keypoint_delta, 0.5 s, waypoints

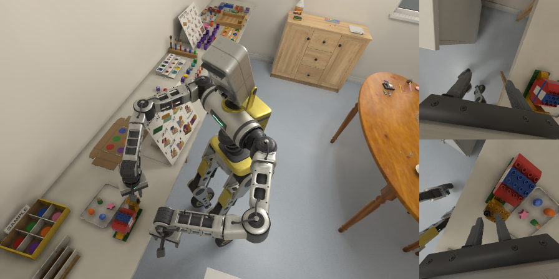R -231 986 525, 0 100 0, -88 0 -48, 26. L -71 965 330, 0 100 0, -96 0 29, 75. Base. Camera 1892, 7 74 67, 100 -10 0

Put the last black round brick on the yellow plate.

R408482662506499501496500497 L500500500 B500500500
